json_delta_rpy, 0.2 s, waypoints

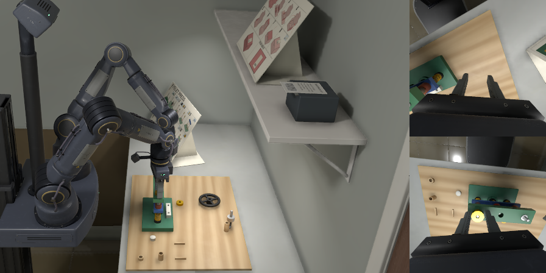R 407 -85 163, 0 0 -100, -18 98 0, 34. L 439 164 111, 0 0 -100, 50 87 0, 44. Base. Camera 354 -1588 1190, 12 88 -47, 99 -9 8

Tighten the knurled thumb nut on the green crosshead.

{"right": {"position": {"x": 0.8, "y": -0.9, "z": 0.3}, "rotation": {"roll": 0.0, "pitch": 0.1, "yaw": 26.5}}, "left": {"position": {"x": 0.1, "y": -0.1, "z": -0.2}}, "base": {"forward": 0.0, "left": -0.1, "turn_left": 0.0}}
